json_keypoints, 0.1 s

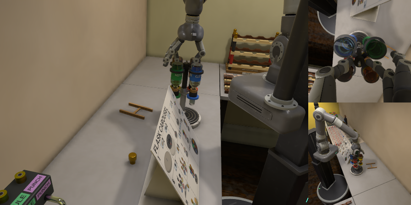R 429 182 311, 2 2 -100, 44 90 3, 35, tips 0 -31 176, 30 96 176, 0 28 179, -30 97 176. Base. Camera -481 759 660, 80 -37 -47, -40 -91 3
{"arm": {"points": [427.1, 179.2, 430.5, 417.0, 157.1, 309.8, 441.6, 206.8, 311.4], "thumb": [0.0, -30.8, 175.8], "index": [30.3, 96.1, 175.8], "middle": [0.0, 28.0, 178.8], "ring": [-30.3, 96.9, 175.7]}, "base": [0.0, 0.0, 0.000]}

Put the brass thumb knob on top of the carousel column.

{"arm": {"points": [427.1, 179.3, 444.4, 413.1, 149.2, 323.4, 445.6, 214.9, 325.5], "thumb": [0.0, -38.8, 175.8], "index": [30.3, 119.1, 161.8], "middle": [0.0, 37.8, 177.7], "ring": [-30.3, 117.9, 162.7]}, "base": [0.2, 0.0, 0.000]}
